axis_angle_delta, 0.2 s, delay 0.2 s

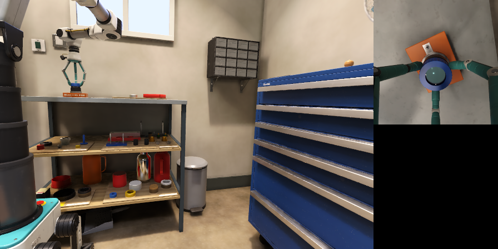R 633 -17 935, 0 0 -100, 73 -69 0, 54, tips 0 -33 199, 29 17 199, -29 17 199. Base. Camera -746 -520 849, 98 -18 -13, -18 -98 3

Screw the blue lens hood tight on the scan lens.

position: 0.0 0.0 0.1; rotation: -0.02 -0.03 -1.00 10.9; gripper: 4.0; thumb: 0.0 2.0 -0.5; index: -2.6 -1.4 -0.7; middle: 2.3 -1.5 -0.7
base: 0.0 0.0 0.0
